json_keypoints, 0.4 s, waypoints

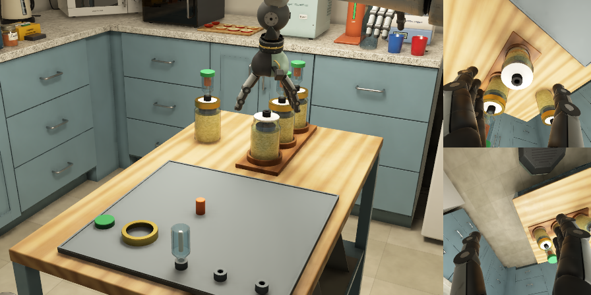R 492 -323 332, 0 0 -100, 0 100 0, 126, tips 0 -75 145, 23 74 147, 0 74 147, -23 74 147. L 625 50 171, 9 -9 -99, 68 74 -1, 126, tips 0 74 146, 23 -74 146, 0 -72 147, -23 -71 150. Base. Camera -146 1094 615, 61 -68 -40, -74 -67 1
{"right": {"points": [491.8, -323.2, 452.2, 491.6, -396.0, 332.1, 491.6, -249.9, 332.4], "thumb": [0.0, -75.3, 145.1], "index": [23.0, 73.6, 146.7], "middle": [0.0, 73.6, 146.7], "ring": [-23.0, 73.6, 146.7]}, "left": {"points": [614.4, 60.6, 290.5, 674.3, 103.9, 171.1, 575.6, -3.7, 171.8], "thumb": [0.0, 74.1, 145.6], "index": [23.0, -73.8, 146.3], "middle": [0.0, -71.7, 146.9], "ring": [-23.0, -71.4, 149.5]}, "base": [0.0, 0.0, 0.000]}

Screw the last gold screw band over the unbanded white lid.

{"right": {"points": [491.9, -323.2, 452.1, 491.7, -396.2, 332.1, 491.7, -250.1, 332.2]}, "left": {"points": [609.4, 100.0, 301.9, 654.0, 141.1, 182.5, 586.8, 43.2, 182.8], "thumb": [0.0, 59.6, 145.4], "index": [23.0, -57.1, 146.6], "middle": [0.0, -54.9, 146.7], "ring": [-23.0, -59.2, 146.9]}}
